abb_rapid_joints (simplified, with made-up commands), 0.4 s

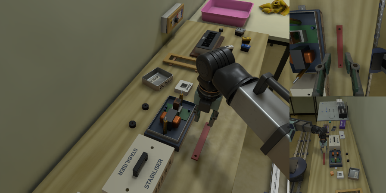R joints 37 98 92 92 -6 -93 -128, 560 -413 103, 0 -13 -99, -100 -1 0, 34. Torso joints 552. Camera 488 101 639, 37 -65 -67, -88 -47 -3
MoveAbsJ [37.0,97.7,92.1,92.1,-5.8,-93.3,-128.1], v10, fine, tool0;
g_MoveTo 33.6;
Set_torso [552.0];

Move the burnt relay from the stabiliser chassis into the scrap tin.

MoveAbsJ [33.7,99.2,120.0,120.1,-12.5,-90.4,-125.2], v300, fine, tool0;
